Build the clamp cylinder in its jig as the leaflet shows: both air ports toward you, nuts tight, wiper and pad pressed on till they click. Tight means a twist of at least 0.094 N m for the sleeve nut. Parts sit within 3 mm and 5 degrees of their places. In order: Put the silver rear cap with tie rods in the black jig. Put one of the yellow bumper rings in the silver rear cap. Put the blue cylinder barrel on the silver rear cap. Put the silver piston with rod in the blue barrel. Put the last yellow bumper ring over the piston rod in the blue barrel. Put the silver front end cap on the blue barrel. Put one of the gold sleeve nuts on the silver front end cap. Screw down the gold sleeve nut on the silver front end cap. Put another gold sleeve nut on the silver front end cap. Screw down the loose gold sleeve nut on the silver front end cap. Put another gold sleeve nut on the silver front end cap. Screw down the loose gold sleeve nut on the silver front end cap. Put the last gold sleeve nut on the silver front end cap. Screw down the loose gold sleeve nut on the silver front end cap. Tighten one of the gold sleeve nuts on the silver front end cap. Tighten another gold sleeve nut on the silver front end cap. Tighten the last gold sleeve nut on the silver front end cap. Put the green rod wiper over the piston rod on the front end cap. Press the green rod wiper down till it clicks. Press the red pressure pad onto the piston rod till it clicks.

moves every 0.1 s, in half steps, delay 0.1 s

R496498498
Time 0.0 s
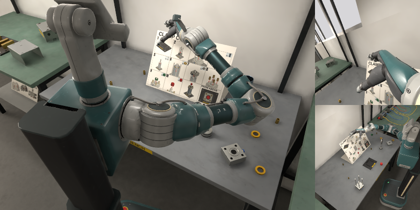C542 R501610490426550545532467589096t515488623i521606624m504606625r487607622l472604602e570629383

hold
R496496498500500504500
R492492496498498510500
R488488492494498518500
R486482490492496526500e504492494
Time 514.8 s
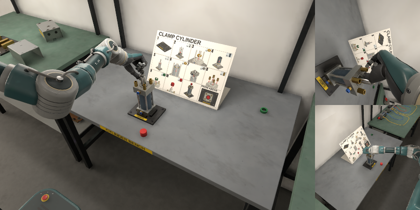C542 R475644457549586488525499597003t515534624i515561625m506543574r490540565l478539559e429587359

R496498504500520500500t500505500i501495500
R498498504500540500500t500503499i500497499
R500498504500560500500t501507497i501494497m500500498r500500499l501500499
R502498504500576500500t501511496i501490496m500500497r500500497l501500497
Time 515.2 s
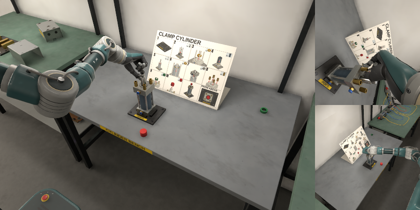C542 R475644457545587479543499590002t515535625i516560625m506543574r490540566l478539559e428590363

R502498504500584498500t502511496m500500497
R502496504500588498500m500500497r500500497l501500497e468508611
R504496504498588500500m500500497r500500497
R506496502498586500500m500500497l501501498
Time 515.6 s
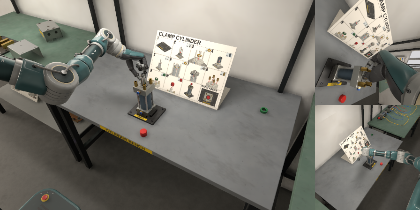C542 R475645457522587456589500546001t515535624i516558625m506544570r490540561l479539556e420594386

R504496500498576500500i501492498m500500497r500500497l500500498
R500496498500548498500
R498496498t502512496m500500497r500501497l500500498
hold
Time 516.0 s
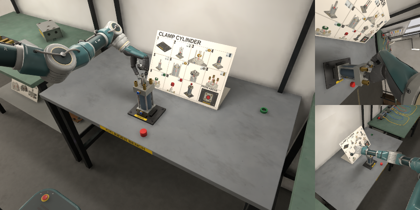C542 R475645457505587451599501511001t515535624i516558625m507544566r490540558l479539553e415590401

Rm500500497l500501499
hold
R496496500500494500500t501506499i501496499m500500499
R496498498500480500500t499500500i500499500m500500501l500499500
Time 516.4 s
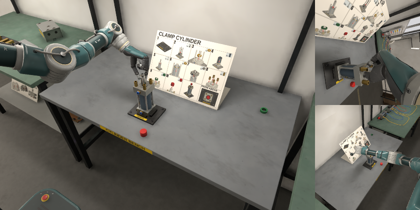C542 R475645457506587451599501513001t515535624i516559625m507544564r490541557l479540552e415591400

R494498498500456500500t500499500i500501500
R492498496500430500500t500499500i500502500
R490498494500408498500t500499500m500500501e540512379
R490500492500392498500t500498500i500503500e546494365
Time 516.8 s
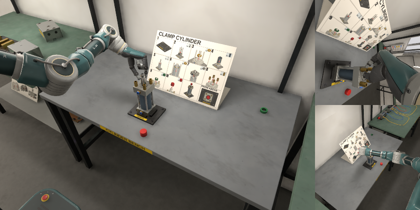C542 R475644457527587458585500553005t515532625i516561625m507544565r490541557l478539552e421594383

R490500492500386500500t500499499i499502500e544476369
R490500492500390500500m500500501r500500501l501500501e540462385
R492498494502416500500t500499500m500501503r500500503l501499502
R494498496502456500500i500501500m500500504r500499504l500500504
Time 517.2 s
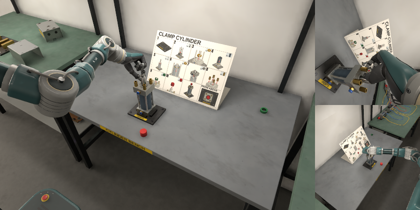C542 R475644457548586483534500594007t515531624i515563625m507544566r490541558l479539553e427590364

Rm499500504
Rt499499500r500500502l500500502
R498500500m500500502r500500502l501500502
Rt500503500i500497500m500500504r500500505l501500503
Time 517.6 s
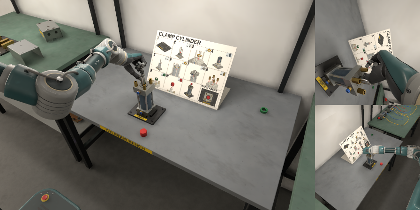C542 R475644457550586489523499597008t515530624i515564625m506544570r490540562l478539556e429587359

R498500498500502500500t500505500i500495500
R496500500500506500500i500495500
R496498502500512500500t500504500i501495500m500500501l500500501
R498498502500520500500t500501499i500498499
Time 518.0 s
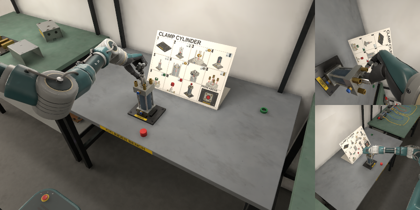C542 R475644457549586488526499597003t515534624i515560626m506544574r490540566l479539559e429588359

R500498502500540500500t501505498i501494498m500500499r500500499l500500499
R500498504500560500500t501510497i501490497m500500497r500500497l501500497
R500498506500576500500t502511497i502489496
R500496504500584500500m500500497r500500497l501500497
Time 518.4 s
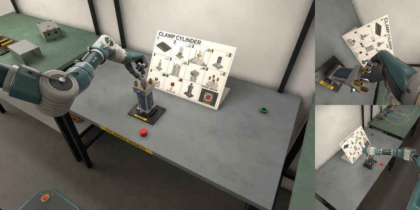C542 R475644457542587474554499584001t515535624i516558625m506544572r490540564l479539558e426592366

R502498504500588500500t502512496m500500497r500500497e468506611
R502496502498588500500m500500497r500500497l500500497
R504496502498584500500t502511497m500500497r500500497
R502496500498576500500
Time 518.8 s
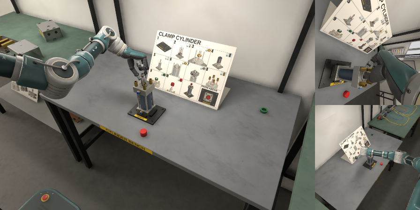C542 R475645457515587453595501532001t515535624i516558625m506544568r491540560l479539554e418593392

R500496500500548498500m500500497r500501497l500501498
hold
Rm500500497
Rt503512496i501490497m500500497r499501499l500501499
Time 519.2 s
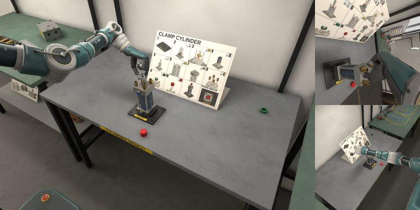C542 R475645457505587451599500511001t515535624i516558625m506544565r491541558l479540552e415591401

hold
hold
Rm500501499r500501499l500501499
R496496500
hold
